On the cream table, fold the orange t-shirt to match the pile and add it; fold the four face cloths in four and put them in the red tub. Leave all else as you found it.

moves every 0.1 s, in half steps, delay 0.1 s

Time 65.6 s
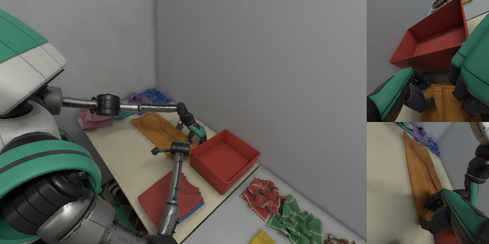C539 R508669390512599503495497600031t515524624i521570625m504570625r488571622l472572609e494634282 L530669414496600501403495523030t514476624i521431625m504430625r488430622l472428610e427611409

R501506502t501516496i500492498m500496499 L496506502t502485497i500507499m500504499
Rt502516495i500491498m500495498r500497500 L495506503t501484496i500508499m500504499r500503500
R501504502t501511497m500496499r500498500l500498500 L495506503t501489497i500506499m500504499r500502500
R501504502i500495500m500497500r500498500l500498500 L495504503t500493498i500505499m500504499r500503500l500503500
R499504503r500498500 L495504503i500504499m500504500r500503500
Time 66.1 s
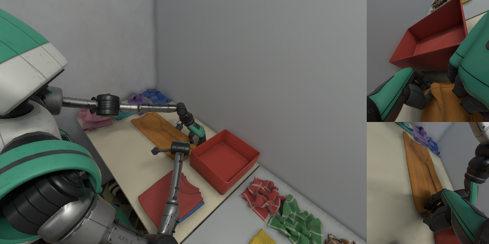C539 R508669391512599503495497600006t516542620i521562623m504565624r488564622l472566610e494634283 L529669415495600501403495523007t516459620i521439624m504435624r488436622l472434610e426612410

R499504503t500503499i500496499m500497500r500497500l501497500 L495506503t500497499m500503500r500503500l500503500
R499506503t500504499i500496499r500497500 L495506503t500496499i500503500m500502500r500503500l500502500
R501506502i500496499m500497500l500497500 L494506501i500504500m500502500l500502500
R501506502t500504499r500498500 L494506501m500502500r500502500l500502500
R499506503t500504499i500496500m500498500r500498500l500498500 L495506503t501495499i500505499m500503500r500502500l500502500
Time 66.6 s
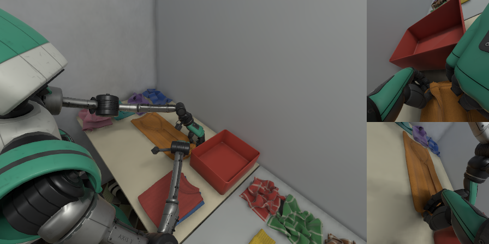C539 R508669391512599503495497600002t516543620i521559623m504561624r488560622l472562610e494634284 L528670415495600501403495523002t516458621i521442624m504439624r488441622l472438610e425613411

R500506504t500505499 L493508504r500502500l500502500
Ri500496499m500498499r500498500l500498500 Lt501494498m500503499r500502500l500502500
Rt501507498i500496499m500498500 L493506504t500493498i500506499m500503499r500502500l500502500
R499506503m500497500r500498500l500498500
R500506504 L495508503l500501500
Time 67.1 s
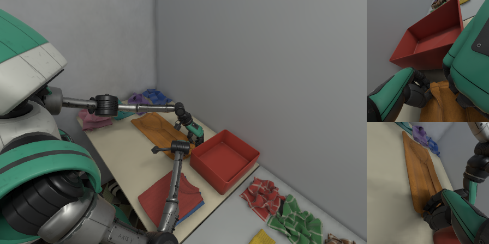C539 R508669392512599503495497600001t516543621i521557624m504559624r488558622l472559610e494635284 L527669415496600501403495523001t516458621i521442624m504441624r488444622l472441610e424614412

Rt501508497i500495498 Lt501492497i499507498m500503499r500502500l500502500
Rm500498499r500499500l500499500
L497508504
R500506500i499495499 Lt501491497m500503499
L497506504
hold
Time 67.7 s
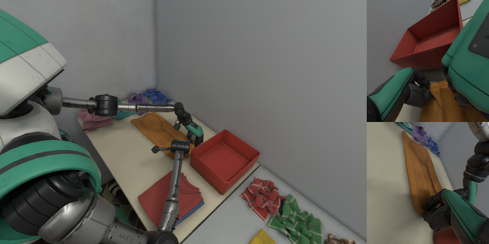C539 R508669392512599503495497600000t516542621i521557624m504558624r488556622l472558610e494635285 L527669415495600501403495523000t516457622i520443625m504442624r488446622l472444610e423614412

Rr500499500l500499500 Li500508497m500504499r500501500l501501500
Rt501509497i500494498
hold
Lt501490497
Rm500498500
Lt501490496
Rr500499500 Li500509497r500501500l500501500
R500502500m500498499l500499500 L499504503m501504498
R499498503t501510497 L497498504
R497488504 L496488504i499509497
R495476507i500493498 L494478505m500504499
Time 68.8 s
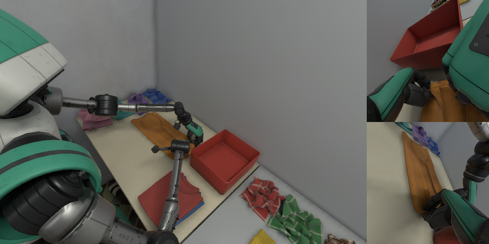C539 R508669393512599503495498600000t516543622i521557624m504557624r488554622l472556609e494635285 L527669415495600501403495523000t517457622i522442625m504443624r488448622l473445610e423614413

R493464508m500498499r500499500 L492466506
R489458510501498502500m500497499l500499500 L490458507
R487456511499498503500t501510496i499491497 L491454509
R488454513 L490454512499502498500t500489496
R488456513498500501500r500499500 L489456510
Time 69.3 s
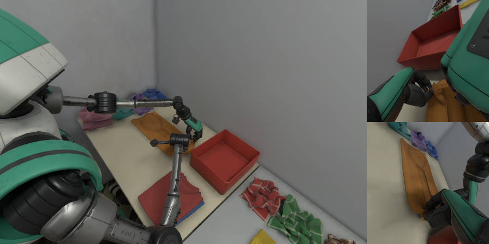C539 R505660395511599503494498600000t516543622i521558625m504556624r488553622l472555609e496633289 L525660417495600502403495523000t516458622i521443625m504443625r488448622l473446610e420612418

R487456513499500503500 L486458512
R483458515 L486456512i499510497m500504498
R480456519499500503500 L484456517499500498500r500501500l500501500
R476456523497500504500 L479456521
R472454529497500504500 L473456527499500498500
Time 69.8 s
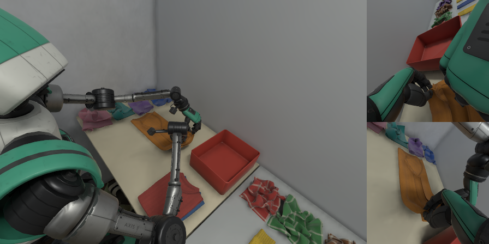C539 R501649399509600502494499600000t516543622i521557625m504556624r488553622l472555609e498631297 L521649421497600501403497524000t516458623i521443625m504444625r488448622l473446610e416611423

R468456534497500504500 L470454529499500498500
R464456536497500504500 L469454531498500496500
R462460537500500504500 L467460532
R463466538500500504500 L465466533
R463472538500500504500 L465472533500500500500e470490526
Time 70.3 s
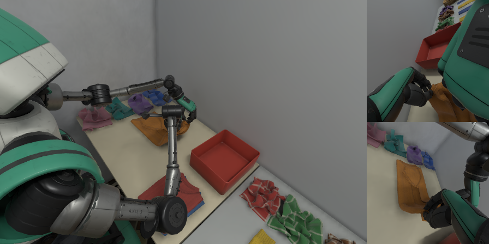C539 R493638407506600500494500600000t516543622i521557625m504556624r488553622l472555609e498628310 L514638428499600500403499524000t516458623i521443625m504444625r488449622l473446610e409610429

R463474538500500504500 L466474535
R460476540500500504500 L465476538
R458480541500500504500 L462478537
R456482542500500504500 L461482537
R456484542500500504500e490482543 L460484540
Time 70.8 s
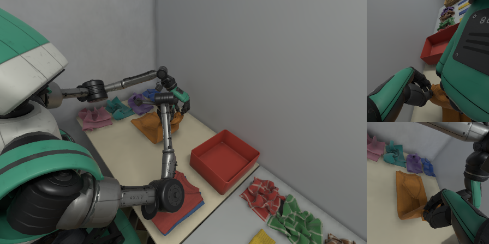C539 R483633417502600499494501600000t516543622i521557625m504556624r488553622l472555609e495625322 L505632438499600500403499524000t516458623i521443625m504444625r488449622l473446610e402608435

R454486543e497472539 L460486540
R457490544501500502500e496472538 L460492540
R457498544 L460498540
R455504545 L460502540
R453510546 L458508541
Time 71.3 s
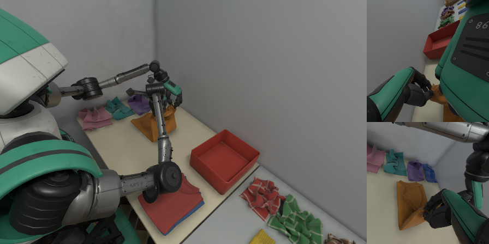C539 R472631428500600499494501600000t516543622i521557625m504556624r488553622l472555609e492620333 L495630448499600500403499524000t516458623i521443625m504444625r488449622l473446610e394608438

R455514545 L457514544
R455518545 L459520543
R456520542e476488532 L460520540
R457522539e487480527 L461522537
R461524537e492474524 L464522536
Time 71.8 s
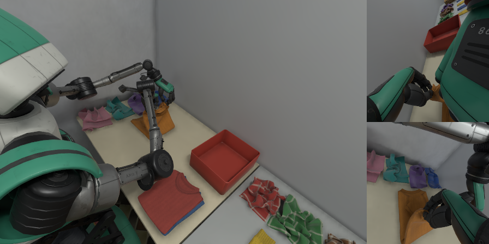C539 R461635440500600499494501600000t516543622i521557625m504556624r488553622l472555609e486617341 L484634458499600500403499524000t516458623i521443625m504444625r488449622l473446610e386610440

R464526536e493476521 L467528532
R467526532e491476522 L470528530
R470530529e490478521 L471530528
R470532529e489480519 L471532528
R473536527e487482518 L475536526
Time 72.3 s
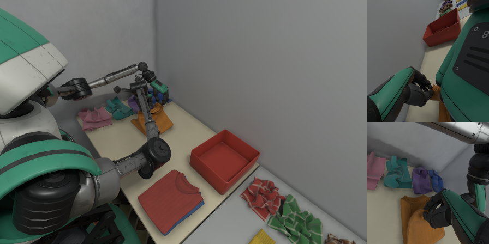C539 R452642448500600499494501600000t516543622i521557625m504556624r488553622l472555609e483610347 L476641466499600500403499524000t516458623i521443625m504444625r488449622l473446610e380612441

R474536524e487482518 L476538523
R478534522e487482515 L479532521
R478534518e487484515 L480534519
R481532516e487484515 L483532515
R483528515e487484513 L485530514502500499500
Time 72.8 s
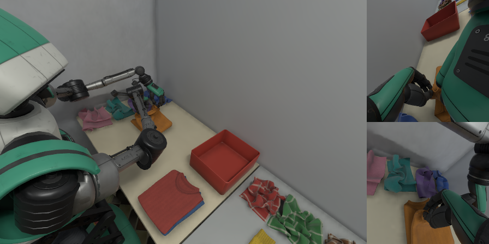C539 R446652454500600499494501600000t516543622i521557625m504556624r488553622l472555609e479606352 L471651472499600500403499524000t516458623i521443625m504444625r488449622l473446610e377614440

R487528513e487484513 L487530513
R487530513e483492511 L487530513
R487528511 L487528511
R487526509 L488526508
R490518507 L492518506
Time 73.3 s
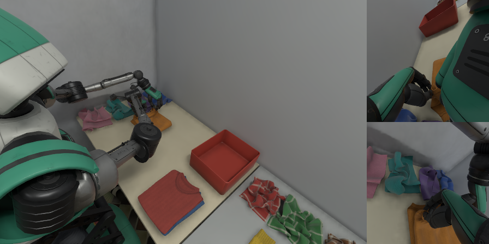C539 R443659457500600499494501600000t516543622i521557625m504556624r488553622l472555609e475605355 L468658475499600500403499524000t516458623i521443625m504444625r488449622l473446610e375616439

R496512504 L496512504
R497506504 L498506501
hold
R500500500
hold
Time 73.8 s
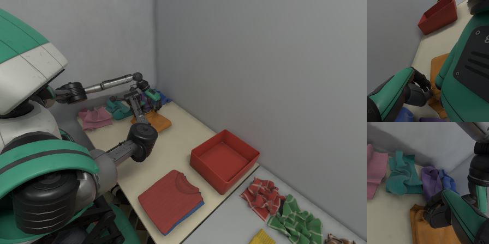C539 R442661458500600499494501600000t516543622i521557625m504556624r488553622l472555609e473606355 L467661476499600500403499524000t516458623i521443625m504444625r488449622l473446610e375617439

hold
R503496496 L502496499
R505492493 L504492496
R510486488 L509488491
R511484486 L514484488
R514482484 L516482488
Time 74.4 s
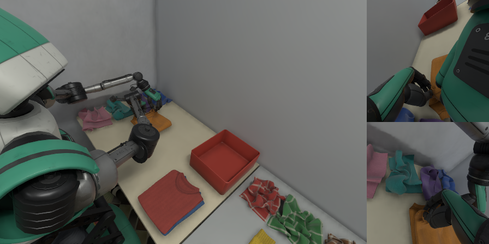C539 R443660457500600500494500600000t516543622i521557625m504556624r488553622l472555609e477605354 L468659475499600500403499524000t516458623i521443625m504444625r488449622l473446610e375616439

R514482484503498501500 L515482486
R513484487e526490489 L513486487
R509490491e520484495 L513490489499500498500
R505498493e512484501 L509500491
R504510494e506494499 L504510496
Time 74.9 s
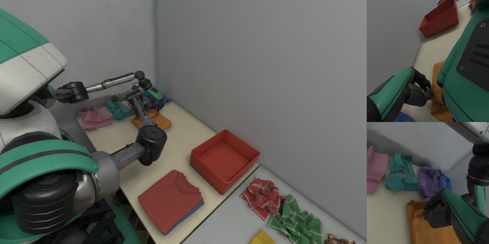C539 R446656454500600501493499600000t516543622i521557625m504556624r488553622l472555609e482603351 L472656472500600500403500524000t516458623i521443625m504444625r488449622l473446610e377616439

R503520496e502502499 L503520496
R501524497 L503524496
R499524498 L503524496
R501516497 L502516499
R499510498
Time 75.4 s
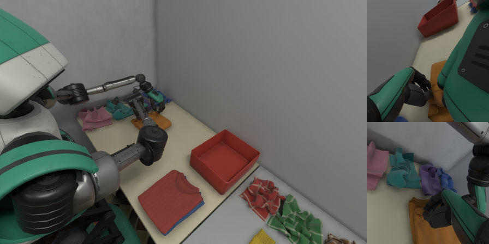C539 R447661453500600501494499600000t516543622i521557625m504556624r488553622l472555609e482604351 L472661471500600500403500524000t516458623i521443625m504444625r488449622l473446610e378618438

L499502498
R500500500
hold
L500500500
hold
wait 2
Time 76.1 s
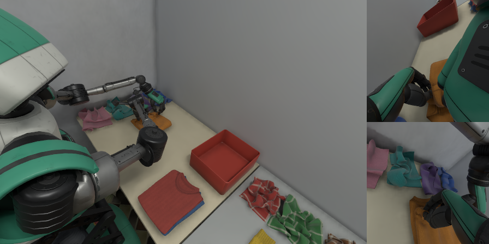C539 R447662453500600501494499600000t516543622i521557625m504556624r488553622l472555609e482605351 L472662471500600500403500524000t516458623i521443625m504444625r488449622l473446610e377618438

R497496504 L497498504
R493494508 L493496508500502500500
R487492513497502499500 L485494514500504500500
R483492515 L482492518498506501500
R480492519 L480494519
R482496518 L482494518500504500500
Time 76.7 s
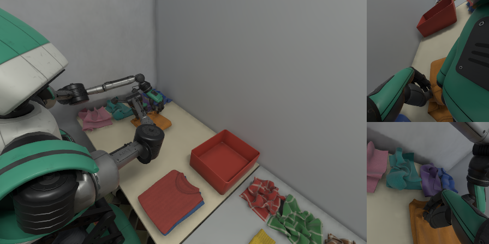C539 R444661456500600499494501600000t516543622i521557625m504556624r488553622l472555609e477604354 L470661474500600499404500527000t516458623i521443625m504444625r488449622l473446610e377617439

R485498514 L483498515501504502500
R486502512 L486500516500504500500
R487504511 L487506513500504500500
R488506513 L487508513
R487506511 L487508513501504502500
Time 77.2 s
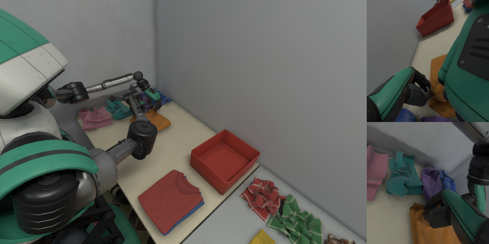C539 R441661459500600499494501600000t516543622i521557625m504556624r488553622l472555609e472603357 L466661478500600500405500530000t516458623i520443625m504444625r488449622l473446610e377616439

R489506510 L489508510
R492506506 L492506506500502500500
R496504504 L496504504
R496502502
L498500501
